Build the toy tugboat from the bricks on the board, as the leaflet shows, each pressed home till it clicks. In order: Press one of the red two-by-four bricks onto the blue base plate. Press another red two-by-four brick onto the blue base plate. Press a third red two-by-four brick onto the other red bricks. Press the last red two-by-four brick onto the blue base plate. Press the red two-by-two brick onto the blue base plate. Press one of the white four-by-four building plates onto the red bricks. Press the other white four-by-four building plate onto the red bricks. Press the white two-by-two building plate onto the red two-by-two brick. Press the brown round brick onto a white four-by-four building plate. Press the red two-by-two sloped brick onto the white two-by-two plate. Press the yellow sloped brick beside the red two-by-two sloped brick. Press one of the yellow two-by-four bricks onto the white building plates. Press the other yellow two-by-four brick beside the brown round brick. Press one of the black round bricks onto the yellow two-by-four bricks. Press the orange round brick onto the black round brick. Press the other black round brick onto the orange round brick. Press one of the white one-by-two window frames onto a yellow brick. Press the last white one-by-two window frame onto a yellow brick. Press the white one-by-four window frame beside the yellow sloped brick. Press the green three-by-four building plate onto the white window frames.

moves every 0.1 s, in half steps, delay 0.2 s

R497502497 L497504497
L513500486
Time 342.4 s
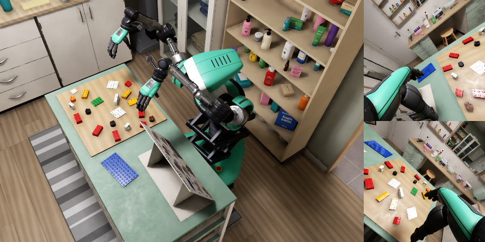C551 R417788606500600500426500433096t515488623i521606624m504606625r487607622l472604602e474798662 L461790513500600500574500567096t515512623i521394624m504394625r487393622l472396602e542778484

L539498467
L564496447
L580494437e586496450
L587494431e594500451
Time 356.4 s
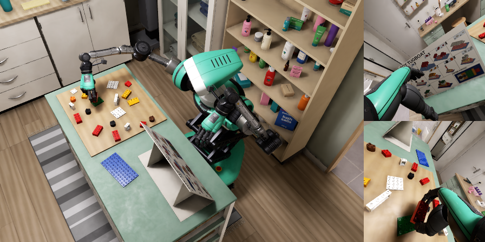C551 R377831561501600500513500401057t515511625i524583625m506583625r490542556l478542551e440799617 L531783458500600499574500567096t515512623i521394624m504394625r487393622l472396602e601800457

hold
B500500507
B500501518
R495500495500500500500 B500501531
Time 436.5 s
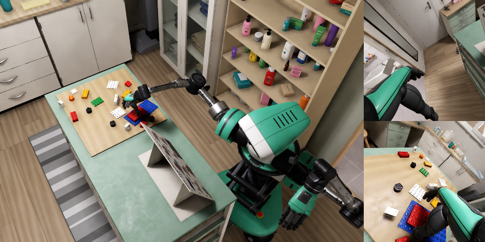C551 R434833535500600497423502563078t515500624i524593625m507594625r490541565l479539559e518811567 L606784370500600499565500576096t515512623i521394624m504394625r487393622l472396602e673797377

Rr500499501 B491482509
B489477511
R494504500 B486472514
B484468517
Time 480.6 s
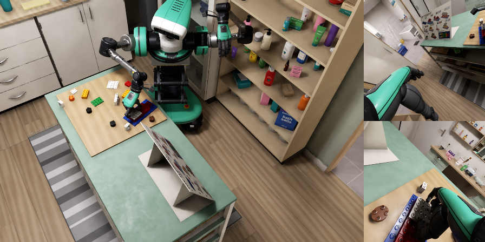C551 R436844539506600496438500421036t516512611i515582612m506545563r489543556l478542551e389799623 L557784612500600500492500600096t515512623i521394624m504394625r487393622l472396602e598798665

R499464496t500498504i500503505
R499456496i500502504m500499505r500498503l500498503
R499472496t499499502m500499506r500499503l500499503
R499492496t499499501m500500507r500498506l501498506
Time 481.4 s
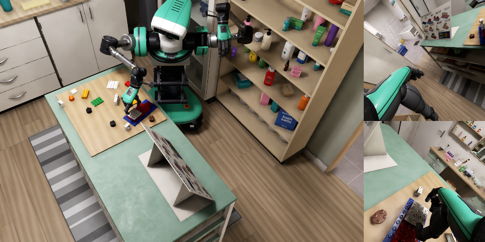C551 R436835538506600496438501422040t515509616i515585618m506544571r490541561l478540556e391795624 L556784612500600500492500600096t515512623i521394624m504394625r487393622l472396602e598798665

Rt542526498i502529498m498509531r500499521l500500506
Rt554549485i505543491m497551552r497525551l497506530
Rt542565469i508543483m498596532r493577550l488539546
Rt508568461i509526485m500595499r493598517l478574527
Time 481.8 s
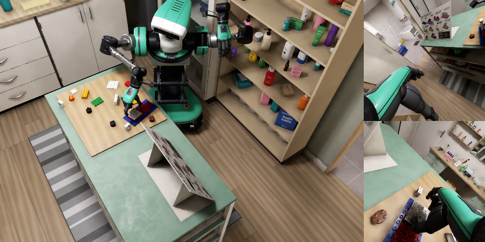C551 R436835538506600496438501422038t544522618i516604618m506546593r490539574l479539561e391795624 L556784612500600500492500600096t515512623i521394624m504394625r487393622l472396602e598798665

Rt485551469i506510492m502557480r496575487l483574499
Rt485526482i503505495l494537490
Rt492505498i498493507m500501499r500509493l499511492
Rt496485511i491464523m499458518r501482512l500494504
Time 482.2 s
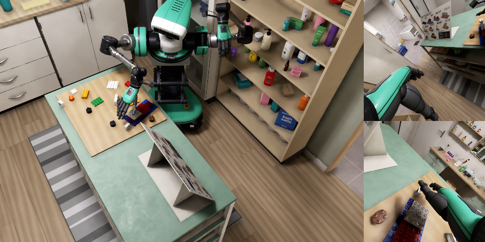C551 R436835538506600496438501422029t565598576i526638602m504647609r483636605l459613594e391795624 L556784612500600500492500600096t515512623i521394624m504394625r487393622l472396602e598798665

Rt488470515i490430527m500412503r504429513l507464511
Rt475459509i495421514m502406467r507404480l517430494
Rt467458496i500446502m503442452r506426453l517435468
Rt474471492i501476497m502481464r504470453l506461460
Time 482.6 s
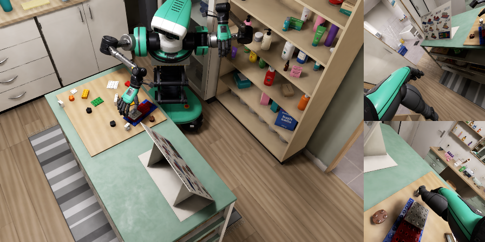C551 R436835538506600496438501422000t552581588i516590628m504580622r485592620l463592603e391795624 L556784612500600500492500600096t515512623i521394624m504394625r487393622l472396602e598798665

Rt487485494l505491472
Ri500497499m500499495r500500492
R499504498501500502500t498498499i500496499l501500495
R504506507493500512500i500497499l501500498
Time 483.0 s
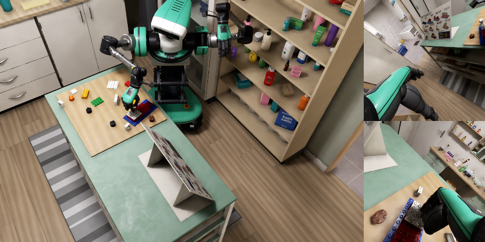C551 R436835538506600496438501422000t523546581i517552626m506544576r490540568l477539563e391795624 L556784612500600500492500600096t515512623i521394624m504394625r487393622l472396602e598798665

R511506516484502523500t498498500e516478504
R514510519482502526500t499499500i500499500e518486497
R512516515487502520500e515496494
R507526509493500512500e516498491
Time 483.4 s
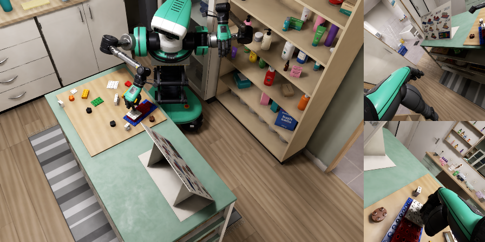C551 R437835541494599488438487422000t522544581i517548625m506544574r490540566l478539560e391794625 L556784612501600500492500600096t515512623i521394624m504394625r487393622l472396602e598798665

R500532500
R497540497
R499546496
R499546498
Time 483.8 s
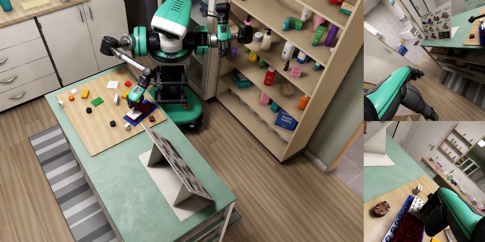C551 R438840543486598484439479423000t521544580i517547624m506544574r490540566l478539560e391796624 L556784612500600500492500600096t515512623i521394624m504394625r487393622l472396602e598798665

R499554496i500502501
hold
R496548493
R493530491i500499500
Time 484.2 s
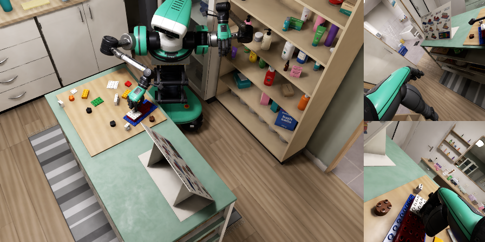C551 R439841543487597480439476424000t521544580i517549625m506544574r490540566l478539560e391797623 L557784613500600499492501600096t515512623i521394624m504394625r487393622l472396602e598798665

R493508491i500498499
R496492493
R495482491
R480482474
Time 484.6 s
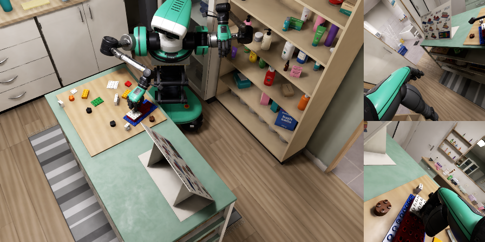C551 R438841542486598483439478424000t521544580i517547624m506544574r490540566l478539560e391796623 L557785612500600500492500600096t515512623i521394624m504394625r487393622l472396602e598798665

R466496458
R472512466i500502501
R489520484
R496532495
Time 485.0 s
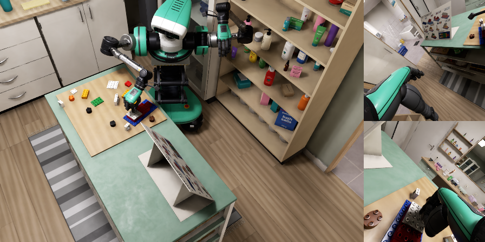C551 R434838537486598484439479423000t521544580i518545624m506544574r490540566l478539560e392796623 L556784612500600499492501600096t515512623i521394624m504394625r487393622l472396602e598798665

R499542498e506508492
R499546498i499502500e508508492
R496554495
hold
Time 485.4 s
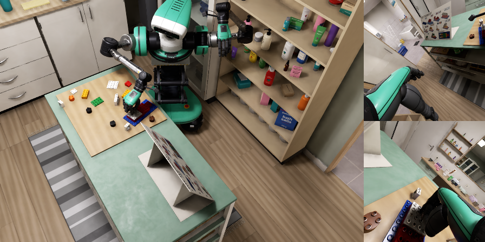C551 R433841537487597482439478424000t521544580i517549625m506544574r490540566l478539560e391798623 L557784613500600499492501600096t515512623i521394624m504394625r487393622l472396602e598797665

R496546495
R496530495
R496514495
R497510497
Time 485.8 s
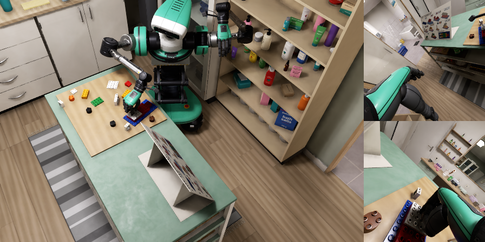C551 R433841536487597481439477424000t521544580i517547624m506544574r490540566l478539560e391799622 L557784613500600499492501600096t515512623i521394624m504394625r487393622l472396602e598798665

R498510499504500499500i500501500
hold
hold
R499500498
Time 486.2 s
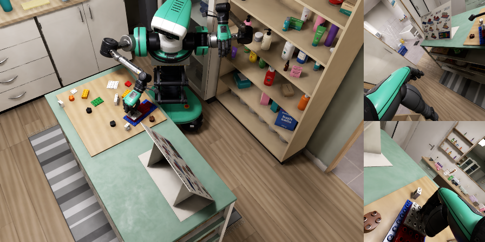C551 R433841536487598483439479423000t521544580i517547624m506544574r490540566l478539560e391798622 L556784612500600500492500600096t515512623i521394624m504394625r487393622l472396602e598798664

R499488496
R499484496
R499488502i500501500
R495498520
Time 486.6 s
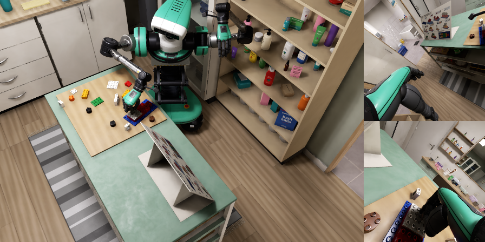C551 R433839536487598484439479423000t521544580i518546624m506544574r490540566l478539560e391798623 L556784612501600500492500600096t515512623i521394624m504394625r487393622l472396602e598798665

R493506535
R494512524i500501500
R498516507i499503501
R499522498
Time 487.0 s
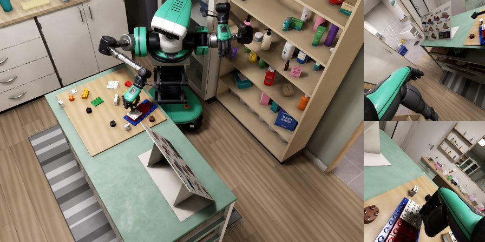C551 R433838542487598484439479423000t521544580i518545623m506544574r490540566l478539560e389796625 L556784612500600500492500600096t515512623i521394624m504394625r487393622l472396602e598798665

R501524498i500502501
R497516497i500502501
R493508496
R496508493
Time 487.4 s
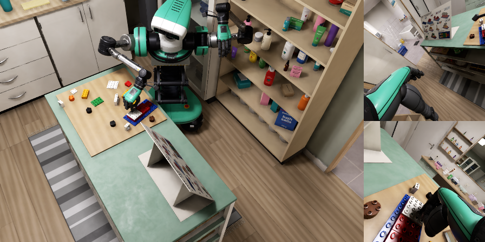C551 R433841542487598484439479423000t521544580i518546624m506544574r490540566l478539560e388797625 L556784612500600500492500600096t515512623i521394624m504394625r487393622l472396602e598798665

R502508491i499502501
R501508496i499503501
R496508501
R495508497
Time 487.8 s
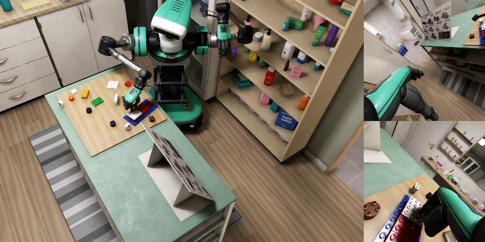C551 R433841542487598484439479423000t521544580i517547624m506544574r490540566l478539560e388797625 L556784612500600500492500600096t515512623i521394624m504394625r487393622l472396602e598798665

R496508493
R498508494
R501512496i499502501
R501524496
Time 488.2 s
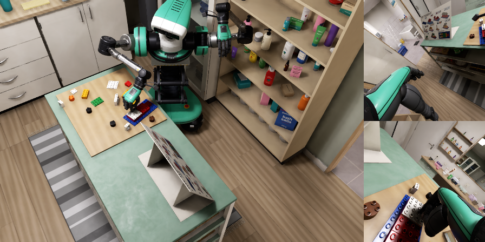C551 R432841542487598484439479423000t521544580i517547624m506544574r490540566l478539560e388797625 L556784612500600500492500600096t515512623i521394624m504394625r487393622l472396602e598798665

R497538497
R497548497i499503501
R496556495
R496558493
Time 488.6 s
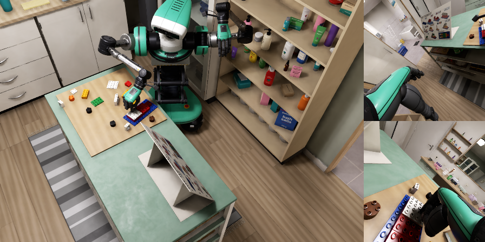C551 R433841542487597482439477424000t521544580i517548625m506544574r490540566l478539560e388797625 L557784613500600499492501600096t515512623i521394624m504394625r487393622l472396602e598798665

R493554491
R493532491
R493508491i499500500e515490496
R493492491i500499500e514486498
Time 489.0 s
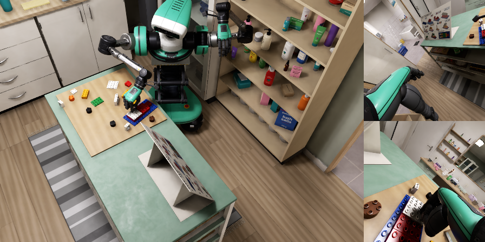C551 R433841543487597481439477424000t521544580i517550625m506544574r490540566l478539560e388797625 L557784613500600499492501600096t515512623i521394624m504394625r487393622l472396602e598798665

R500480492
R523480479
R542496466e561494467
R533512470i500499500e546502473
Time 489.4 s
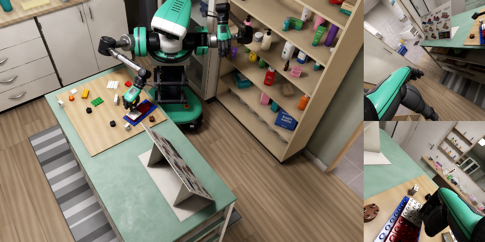C551 R433838541487598484439479423000t521544580i517549625m506544574r490540566l478539560e388797625 L556784612501600500492500600096t515512623i521394624m504394625r487393622l472396602e598798665

R510524485
R499534496
R496548501
R498548499
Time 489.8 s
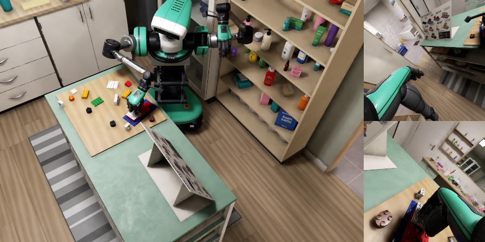C551 R439840537487598484439479423000t521544580i517547624m506544574r490540566l478539560e395798620 L557784612500600500492500600096t515512623i521394624m504394625r487393622l472396602e598798665

R497556497i500501500
R496558495
R496554493
R496538493
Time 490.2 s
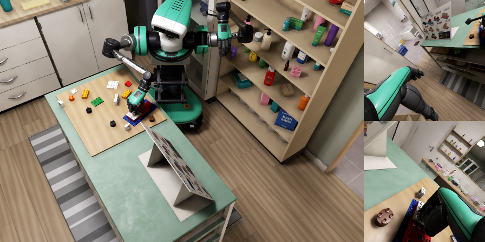C551 R439841537487597480439476424000t521544580i517549625m506544574r490540566l478539560e394799620 L557784613500600499492501600096t515512623i521394624m504394625r487393622l472396602e598797665

R496520495
R496518495
R497516497i500501500
Ri500501500
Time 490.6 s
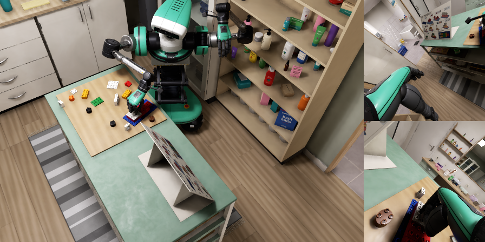C551 R439841537487598483439478424000t521544580i517547624m506544574r490540566l478539560e394799620 L556785612500600500492500600096t515512623i521394624m504394625r487393622l472396602e598798665

hold
hold
R499510498i500501500
R499504498
R499500496i499502500
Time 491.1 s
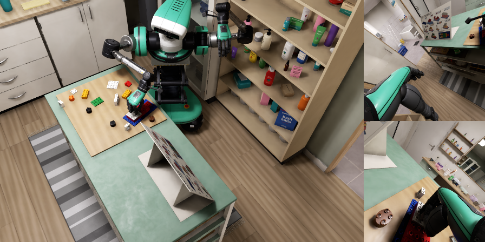C551 R439841537487598483439479424000t521544580i518547624m506544574r490540566l478539560e394799621 L556784612500600500492500600096t515512623i521394624m504394625r487393622l472396602e598798665

R499496496
R499484498
R498474499i500501500e516484500
R497474497e514490498
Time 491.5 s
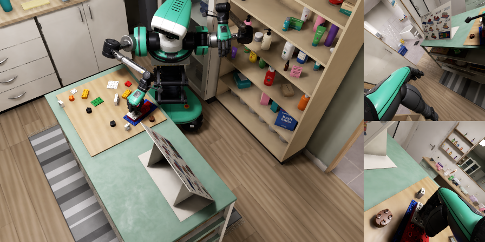C551 R439840537487598484439479423000t521544580i518546624m506544574r490540566l478539560e394798621 L556784612500600500492500600096t515512623i521394624m504394625r487393622l472396602e598798665

R497482497e515492496
R499492496i500501500
hold
Ri499503501
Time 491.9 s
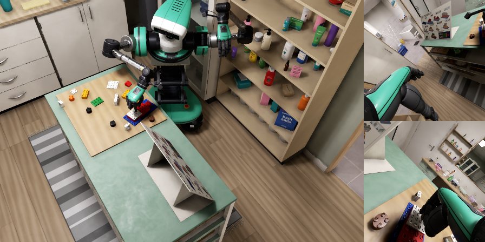C551 R439834537487598484439479423000t521544580i518545624m506544574r490540566l478539560e394798621 L556784612500600500492500600096t515512623i521394624m504394625r487393622l472396602e598798665

hold
Ri500502501
hold
Rt500501502i500504501
Rt499499516i498518504
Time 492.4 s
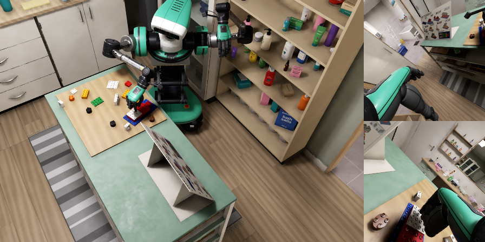C551 R439834537487598484439479423000t521544580i518546624m506544574r490540566l478539560e395798621 L556784612500600500492500600096t515512623i521394624m504394625r487393622l472396602e598798665

Rt497482537i497533504
Rt495454541i498551500l501500500
Rt495449526
Rt497462507i500530495
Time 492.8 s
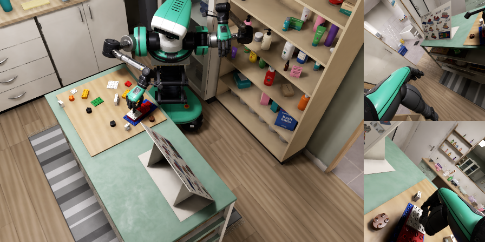C551 R439834537487598484439479423004t519537608i516567629m506544574r490540566l478539560e395798621 L556784612500600500492500600096t515512623i521394624m504394625r487393622l472396602e598798665

Rt499482498
hold
Rt500497499
hold
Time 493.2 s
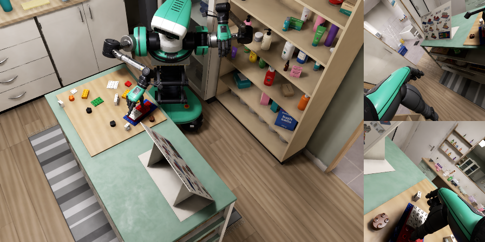C551 R439834537487598484439479423069t515490624i515604624m506544574r490540566l478539560e395798621 L556784612500600500492500600096t515512623i521394624m504394625r487393622l472396602e598798665

R489504511502488499500t500506501i500494501
R472504535504466501500t500512501i500489501
R455502556507446502500t500515500i500488501
R447502571509432502500t500512496i500492499
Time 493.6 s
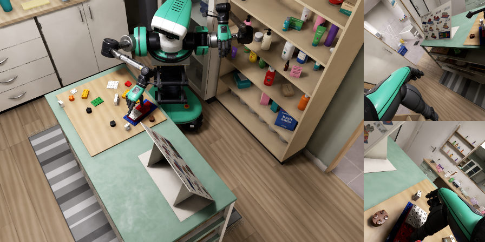C551 R438834539488598484445480419066t515491624i515600625m506544574r490540566l478539560e392798622 L557785612500600500492500600096t515512623i521394624m504394625r487393622l472396602e598798665

R446504575509426502500t500506497i500493495
R446504575509426504500t500504495i500495495
R446504575509426504500t500503501i500497501
R444504576511424501500t500513500i500489501m500500498r500501498l501501498
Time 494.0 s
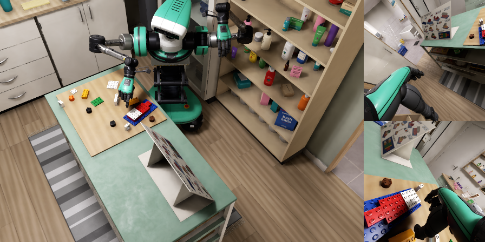C551 R427834555493599484491484402045t516506621i515587623m506544574r490540566l478539560e369805639 L556784612500600500492500600096t515512623i521394624m504394625r487393622l472396602e598798665

R444504576511424501500t501500498i500500497m500499500r500501500l501500500
R446504575511424503500t499497497i500502495r500500501
R446504575511424503500t498494498m500500501r500500501l500500501
R446502575511426503500t499497499
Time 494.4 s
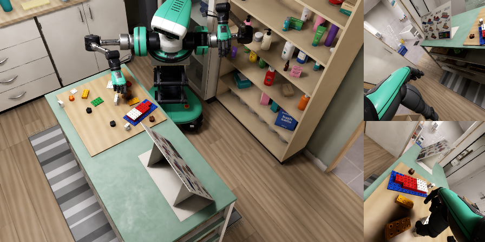C551 R416834572498599488545490411035t516512620i515582621m506543574r490541566l479539559e356818659 L556784612500600500492500600096t515512623i521394624m504394625r487393622l472396602e598798665

R446502575511426503500
R446502575511424503500
R447506571511424503500
R450514566511424503500
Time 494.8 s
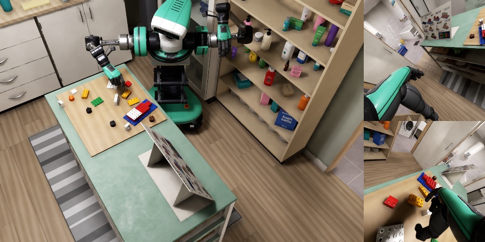C551 R406834590501600494585496447043t515507618i515586619m506544574r490541566l479539560e353826669 L556784612500600500492500600096t515512623i521394624m504394625r487393622l472396602e598798665

R462524550509440502500
R476538527
R487536512504492501500
R494520502
